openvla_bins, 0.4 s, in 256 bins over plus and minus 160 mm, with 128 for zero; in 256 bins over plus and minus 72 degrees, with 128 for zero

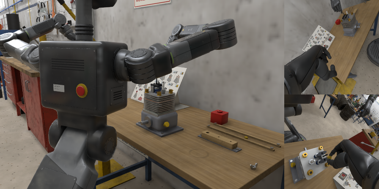R 85 -107 1207, 1 97 24, -97 -5 24, 3, tips 16 34 125, 16 58 125, 7 45 62, -10 42 56, -22 42 51. L -362 -222 1385, 0 97 24, -100 2 -7, 12, tips 17 -28 106, 17 -67 108, 6 -43 74, -10 -40 66, -21 -39 59. Base. Camera 1233, -1 -97 -24

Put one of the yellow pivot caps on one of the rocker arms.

128 148 133 128 128 128 2 128 128 128 128 128 128 128 128 128 128 128 128 128 128 128 128 128 128 128 128 128 33 128 128 128 128 128 128 128 128 128 128 128 128 128 128 128 128 128 128
